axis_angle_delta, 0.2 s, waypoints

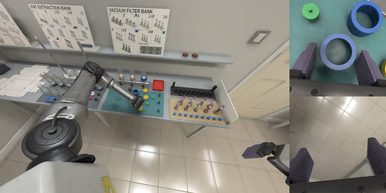R 464 -138 1199, 0 0 -100, 0 -100 0, 94. L 390 497 817, 15 66 -74, 97 -22 0, 68. Head 55 54. Camera 201 60 1516, 33 48 -81, 82 -57 0

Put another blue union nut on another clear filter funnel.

left position: 0.0 0.2 -0.7; rotation: -0.33 -0.29 -0.90 0.1
